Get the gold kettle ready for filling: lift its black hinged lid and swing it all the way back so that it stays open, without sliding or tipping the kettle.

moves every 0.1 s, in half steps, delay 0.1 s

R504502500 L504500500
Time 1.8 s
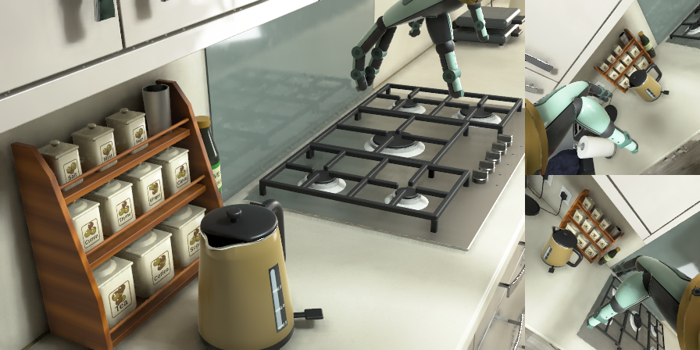C525 R563563500500600500414500551081t513490603i518589604m503590605e621560487 L535560428500600500586500449081t513510603i518411604m503411605e571558384

Lm500501500
Li498500500m500516499
Li496500500m500537488
Li496500500m501547468
Li497500500m502536463
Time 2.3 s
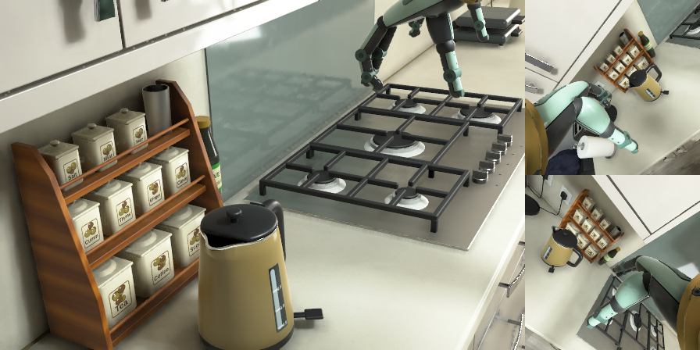C525 R563564500500600500414500551081t513490603i518589604m503590605e621560487 L535560428500600500586500449078t513510603i516411604m503428603e571558384

Lm501516473
Lm501504488
Lm500502494
Lt500499500m500500496
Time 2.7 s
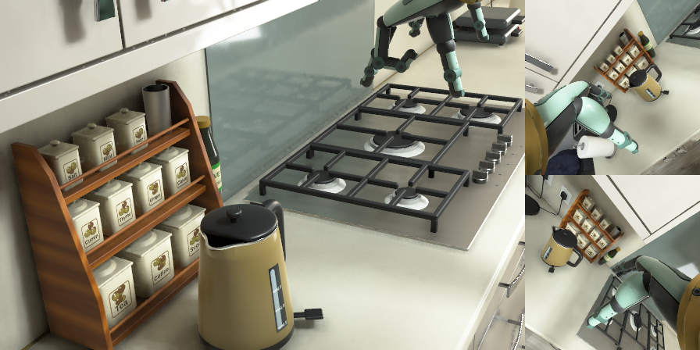C525 R563564500500600500414500551081t513490603i518589604m503590605e621560487 L535560428500600500586500449061t513510603i513411604m505463566e571558384

L492510507503498501500t500491501i500508501m500500497
L474522519507494501500t500487501i500511501
L455532531512488498500t500485501i500513501
L440544541517486498500t500487500i500513500
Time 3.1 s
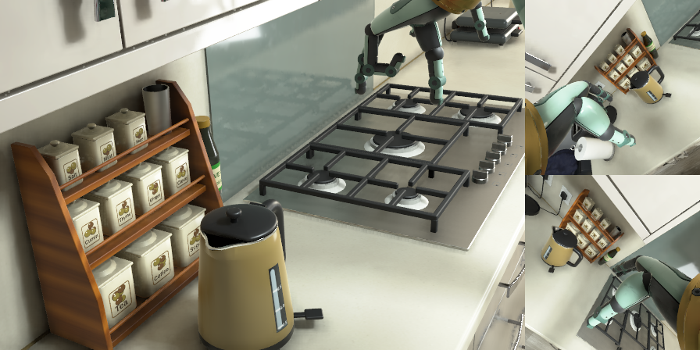C525 R564563500500600500414500551081t513490603i518589604m503590605e621560487 L531563431500600503588501452046t513501604i513421605m505463563e569559384

L433550548520484499500t500488500i500513500
L433552548521482498500t500494500i500506500
L437554548523480497500t501480497i501519497m500500498
L439554547524480498500t500497500i500503500m500500499
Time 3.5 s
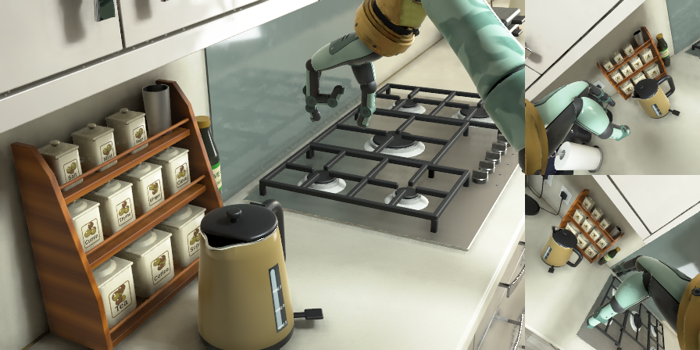C525 R563564500500600500414500551081t513490603i518589604m503590605e621560487 L518572441502599516593504462028t513489605i513433605m505463563e562564386

L441556547525480500500i500502500
L441558547527478499500i499494501m500500501
L444560548526478497500
L447562549526476497500
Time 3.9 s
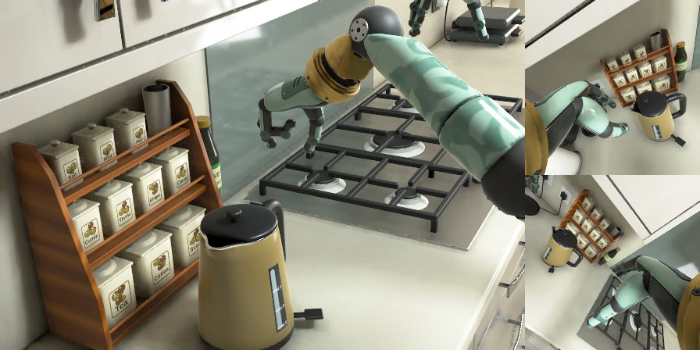C525 R563563500500600500414500551081t513490603i518589604m503590605e621560487 L502586453500593536598507481022t513485605i513437605m505463562e555570390

L452560546529476498500
L459558542529476498500
L465558541527476499500
L472556538527476499500
